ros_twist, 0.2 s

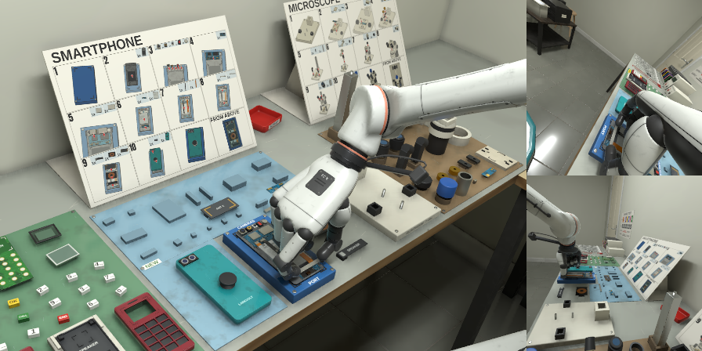R 356 342 27, 0 0 -100, -35 94 0, 27, tips 24 33 155, 24 100 157, 9 62 97, -14 58 87, -31 57 79. Base. Camera -299 764 740, 74 -36 -57, -36 -93 11

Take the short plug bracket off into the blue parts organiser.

twist: {linear: {x: 0.000, y: 0.001, z: 0.004}, angular: {x: 0.00, y: 0.00, z: 0.00}}
gripper: {position: 0.012}
thumb: {thumb_x: -0.004, thumb_y: 0.005, thumb_z: -0.004}
index: {index_x: -0.001, index_y: -0.005, index_z: -0.005}
middle: {middle_x: 0.000, middle_y: 0.000, middle_z: 0.000}
ring: {ring_x: 0.000, ring_y: 0.000, ring_z: 0.000}
little: {little_x: 0.003, little_y: 0.000, little_z: -0.005}
cmd_vel: {linear: {x: 0.000, y: 0.000}, angular: {z: 0.00}}
